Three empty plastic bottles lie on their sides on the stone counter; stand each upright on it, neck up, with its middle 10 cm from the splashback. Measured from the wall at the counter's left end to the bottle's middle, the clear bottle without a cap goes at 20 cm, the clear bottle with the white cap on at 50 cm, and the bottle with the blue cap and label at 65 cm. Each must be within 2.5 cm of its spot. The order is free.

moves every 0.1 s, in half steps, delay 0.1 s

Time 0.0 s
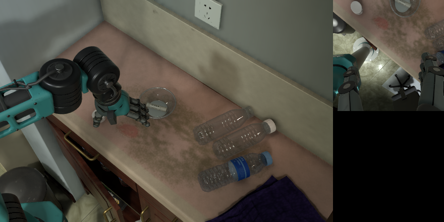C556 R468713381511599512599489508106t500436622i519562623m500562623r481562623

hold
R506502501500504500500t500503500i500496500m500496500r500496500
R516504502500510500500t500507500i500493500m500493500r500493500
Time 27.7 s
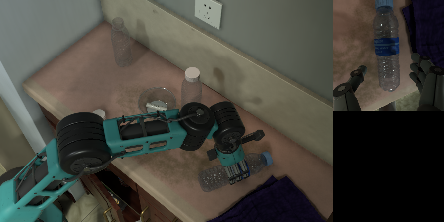C556 R538746366515599506536500407076t500454622i519545624m500545623r481545623

R506548503490502525500t500502500i500500499m500499500r500499500
R502550502492502523500t500505500i500496500m500496500r500495500
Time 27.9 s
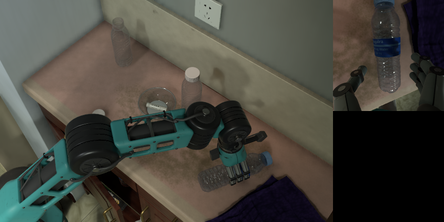C556 R539751367506600502536500407076t500454622i519545624m500545623r481545623

R500544502495500515500i500496500
R500534500497500506500i500495500m500496500r500495500
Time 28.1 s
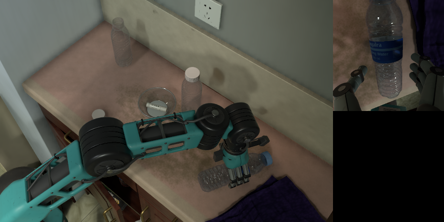C556 R539756367499600500535500406072t500456622i519543623m500543623r481543623

R500526500i500496500m500496500r500495500
R500518500t500502500i500495500m500496500r500495500
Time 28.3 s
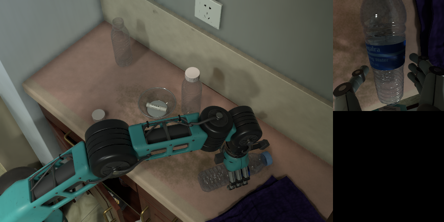C556 R539759367497600499535500406068t500458622i519541623m500541623r481540623

R500512500i500495500m500495500r500495500
Rt500503500i500495500m500495500r500495500
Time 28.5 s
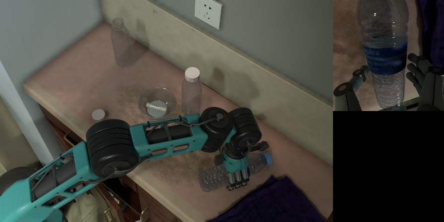C556 R539761367497600498535500406065t500458622i519538623m500538623r481537623

Rt500504500i500495500m500495500r500495500
R500500500i500495500m500495500r500495500
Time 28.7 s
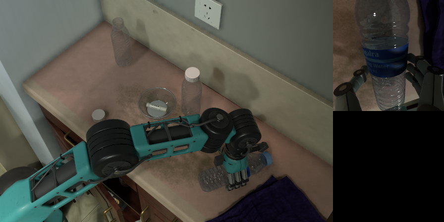C556 R539761367497600498535500406061t500459622i519535623m500535623r481534623

Rt500504500i500495500m500495500r500495500
Ri500495500m500495500r500495500
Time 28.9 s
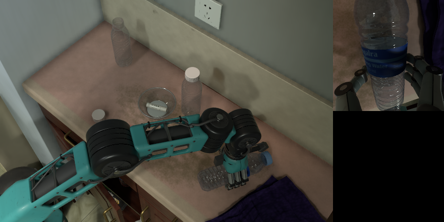C556 R539761367497600498535500406057t500461622i519533623m500533623r481532623

Rt500499500i500495500m500495500r500501500
Ri500500499m500499500r500501500
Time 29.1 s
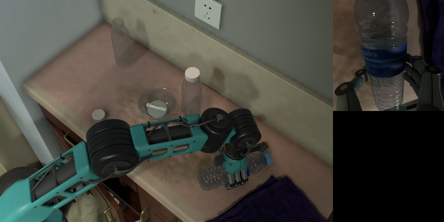C556 R539761367497600498535500406054t500461622i519531623m500530623r481531623

Rt500504500i500499500r500498500
Rt500508499m500499499r500496499
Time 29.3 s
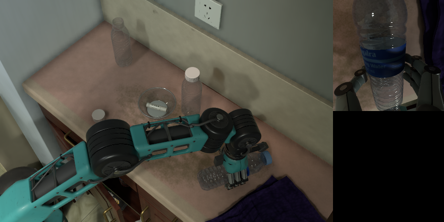C556 R539761367497600498535500406055t500460622i519531623m500530624r481531623

Ri500498500
Ri500496499m500497499
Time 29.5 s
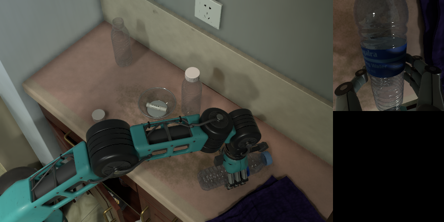C556 R539761367497600498535500406053t500463622i519531623m500531623r481530623

R500496500501500494500m500496500r500496500
R498490500505498485500
